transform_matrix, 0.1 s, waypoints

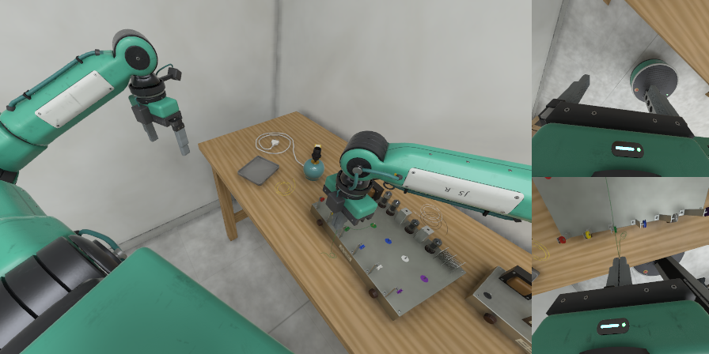R 483 54 154, -1 0 -100, -57 -82 1, 0. L 396 506 283, 0 0 -100, 0 -100 0, 110. Base. Camera 125 45 604, 62 38 -69, 52 -86 0
right matrix: 0.824 -0.567 -0.006 0.483 -0.567 -0.824 -0.003 0.054 -0.004 0.006 -1.000 0.154; gripper: 0.000
left matrix: 1.000 0.000 -0.002 0.396 0.000 -1.000 -0.002 0.506 -0.002 0.002 -1.000 0.283; gripper: 0.110
base: 0.000 0.000 0.000

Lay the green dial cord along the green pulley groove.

right matrix: 0.830 -0.558 -0.003 0.477 -0.558 -0.830 0.001 0.059 -0.003 0.001 -1.000 0.142; gripper: 0.005
left matrix: 1.000 0.000 -0.001 0.396 0.000 -1.000 -0.001 0.505 -0.001 0.001 -1.000 0.283
base: 0.000 0.001 0.000
